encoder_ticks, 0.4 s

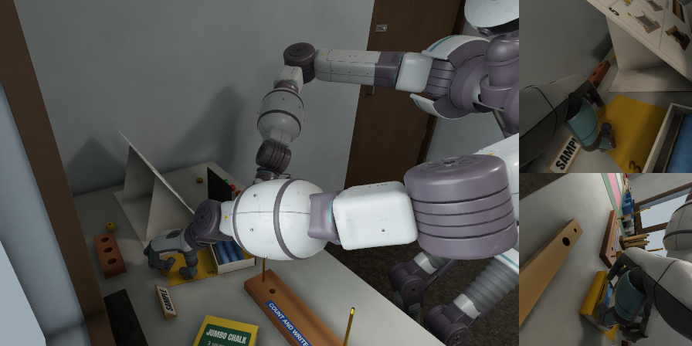R joints 121 44 -119 109 52 -15 -18, 738 -51 823, 61 6 -79, -10 99 0, 38, tips 21 18 143, 22 98 145, 8 54 93. L joints 115 20 -114 70 59 -27 49, 943 -16 785, 13 -5 -99, -88 45 -14, 26, tips 24 -29 132, 24 -95 137, 8 -54 92. Torso joints 417. Base. Camera 874 630 1400, -21 -86 -46, -97 23 2
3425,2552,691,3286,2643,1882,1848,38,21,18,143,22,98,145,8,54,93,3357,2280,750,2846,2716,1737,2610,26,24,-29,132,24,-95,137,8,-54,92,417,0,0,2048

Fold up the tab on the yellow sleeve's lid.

3418,2553,689,3280,2645,1898,1846,40,26,17,144,23,99,145,8,54,94,3362,2285,745,2868,2709,1731,2621,15,24,-35,131,25,-85,134,9,-54,86,417,0,0,2048
